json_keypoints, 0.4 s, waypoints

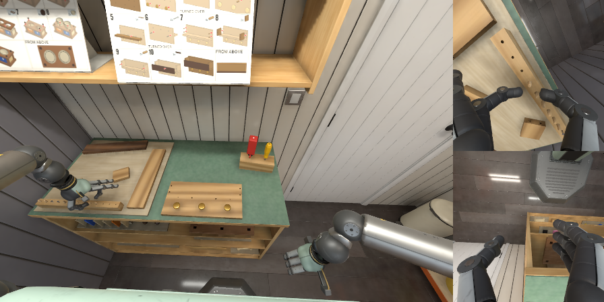R 258 -276 899, -1 1 -100, -14 99 1, 84, tips 0 -52 145, 23 49 146, 0 50 147, -23 50 147. L 450 617 944, 3 -3 -100, -81 58 -4, 25, tips 0 26 129, 23 -102 129, 0 -16 131, -23 -103 129. Base. Head 2 47. Camera 134 5 1641, 68 3 -73, 4 -100 0
{"right": {"points": [259.0, -277.8, 1019.2, 265.3, -327.6, 898.6, 250.4, -225.1, 900.0], "thumb": [0.0, -51.5, 144.7], "index": [23.0, 49.1, 146.0], "middle": [0.0, 49.8, 146.6], "ring": [-23.0, 50.1, 146.7]}, "left": {"points": [446.2, 620.5, 1064.0, 431.7, 629.7, 943.1, 468.4, 603.5, 945.2], "thumb": [0.0, 26.4, 128.6], "index": [23.0, -102.5, 128.8], "middle": [0.0, -16.5, 130.8], "ring": [-23.0, -102.7, 129.2]}, "base": [0.0, 0.0, 0.000], "head": [0.040, 0.820]}

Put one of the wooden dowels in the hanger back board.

{"right": {"points": [258.7, -278.7, 1019.0, 265.1, -328.1, 898.3, 250.3, -226.1, 899.8], "thumb": [0.0, -51.9, 144.7], "index": [23.0, 49.4, 146.0], "middle": [0.0, 49.3, 146.5], "ring": [-23.0, 50.4, 146.8]}, "left": {"points": [446.4, 622.4, 1059.2, 435.3, 630.1, 938.5, 465.7, 608.4, 940.1], "thumb": [0.0, 19.0, 129.3], "index": [23.0, -102.5, 128.7], "middle": [0.0, -15.7, 130.9], "ring": [-23.0, -103.0, 129.0]}, "base": [-0.1, 0.5, 0.000], "head": [0.038, 0.820]}
